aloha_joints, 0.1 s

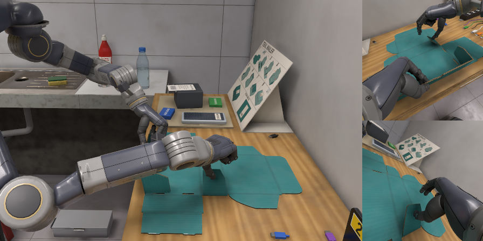R joints 30 55 -59 64 87 -45 -48, 656 -62 864, 27 36 -89, 54 71 45, 53, tips 15 13 125, 23 80 126, 6 81 126, -10 40 66, -22 39 59. L joints 49 61 -91 110 46 -60 66, 465 45 852, -10 -43 -90, -99 10 6, 0, tips 16 -30 124, 22 -42 123, 6 -43 122, -10 -43 56, -22 -42 51. Torso joints 509. Base. Camera 550 -839 1335, 0 92 -40, 100 0 1
[0.855, 1.064, -1.591, 1.920, 0.805, -1.053, 1.148, 0.00, 0.016, -0.030, 0.124, 0.022, -0.042, 0.123, 0.006, -0.043, 0.122, -0.010, -0.043, 0.056, -0.022, -0.042, 0.051, 0.526, 0.955, -1.037, 1.114, 1.517, -0.790, -0.833, 0.55, 0.015, 0.013, 0.125, 0.023, 0.080, 0.126, 0.006, 0.081, 0.126, -0.010, 0.040, 0.066, -0.022, 0.039, 0.059, 0.509, 0.000, 0.000, 0.000]

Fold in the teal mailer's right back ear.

[0.851, 1.054, -1.607, 1.904, 0.796, -1.051, 1.145, 0.00, 0.019, -0.060, 0.111, 0.019, -0.033, 0.118, 0.004, -0.033, 0.116, -0.010, -0.042, 0.056, -0.022, -0.042, 0.051, 0.462, 0.960, -1.037, 1.046, 1.520, -0.788, -0.858, 0.53, 0.017, 0.015, 0.124, 0.023, 0.080, 0.126, 0.006, 0.081, 0.126, -0.010, 0.040, 0.066, -0.021, 0.039, 0.059, 0.508, 0.000, 0.000, 0.000]
